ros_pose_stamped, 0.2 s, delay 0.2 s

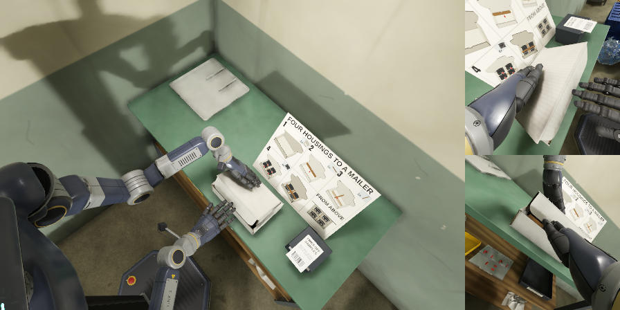R 391 3 874, 35 3 -94, 93 8 35, 30, tips 55 104 74, 27 143 97, 5 153 103, -17 145 97, -39 122 86. L 538 54 914, -42 -19 -89, -76 61 23, 31, tips 56 -104 74, 27 -143 97, 5 -155 99, -17 -146 95, -40 -123 85. Base. Camera 275 -213 1906, 32 33 -89, 75 -66 2
right_pose: {position: {x: 0.3912, y: 0.0033, z: 0.8739}, orientation: {x: 0.664, y: 0.727, z: 0.130, w: 0.120}}
right_gripper: {position: 0.0295}
right_thumb: {thumb_x: 0.0555, thumb_y: 0.1036, thumb_z: 0.0745}
right_index: {index_x: 0.0271, index_y: 0.1434, index_z: 0.0966}
right_middle: {middle_x: 0.0046, middle_y: 0.1529, middle_z: 0.1029}
right_ring: {ring_x: -0.0174, ring_y: 0.1445, ring_z: 0.0973}
right_little: {little_x: -0.0395, little_y: 0.1224, little_z: 0.0856}
left_pose: {position: {x: 0.5375, y: 0.0542, z: 0.9144}, orientation: {x: 0.439, y: -0.867, z: -0.011, w: 0.237}}
left_gripper: {position: 0.0306}
left_thumb: {thumb_x: 0.0556, thumb_y: -0.1039, thumb_z: 0.0739}
left_index: {index_x: 0.0268, index_y: -0.1435, index_z: 0.0965}
left_middle: {middle_x: 0.0051, middle_y: -0.1554, middle_z: 0.0987}
left_ring: {ring_x: -0.0172, ring_y: -0.1465, ring_z: 0.0953}
left_little: {little_x: -0.0401, little_y: -0.1227, little_z: 0.0852}
base: {forward: 0.0000, left: 0.0000, turn_left: 0.000}

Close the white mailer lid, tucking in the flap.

right_pose: {position: {x: 0.4007, y: 0.0023, z: 0.8673}, orientation: {x: 0.665, y: 0.727, z: 0.127, w: 0.116}}
right_gripper: {position: 0.0316}
right_middle: {middle_x: 0.0042, middle_y: 0.1574, middle_z: 0.0950}
right_ring: {ring_x: -0.0176, ring_y: 0.1446, ring_z: 0.0980}
right_little: {little_x: -0.0395, little_y: 0.1225, little_z: 0.0855}
left_pose: {position: {x: 0.5349, y: 0.0542, z: 0.9092}, orientation: {x: 0.437, y: -0.865, z: -0.024, w: 0.246}}
left_gripper: {position: 0.0293}
left_index: {index_x: 0.0267, index_y: -0.1435, index_z: 0.0965}
left_middle: {middle_x: 0.0026, middle_y: -0.1515, middle_z: 0.1003}
left_ring: {ring_x: -0.0187, ring_y: -0.1445, ring_z: 0.0965}
left_little: {little_x: -0.0401, little_y: -0.1228, little_z: 0.0851}
